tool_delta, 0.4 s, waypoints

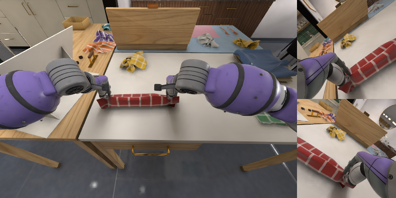R 91 374 329, 0 100 2, 0 -2 100, 0, tips 15 43 122, 21 56 125, 4 54 123, -12 51 122. L -181 373 328, 0 100 2, 0 2 -100, 0, tips 16 -43 122, 22 -56 125, 4 -54 125, -13 -50 122. Base. Head 0 50. Camera 1250, 0 77 64, 100 0 0

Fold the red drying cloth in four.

R500470526507500500500t501510496i499492497m500499500r500500500 L500530527493500500501t501488495i499509497m500502499r500500500 E501499
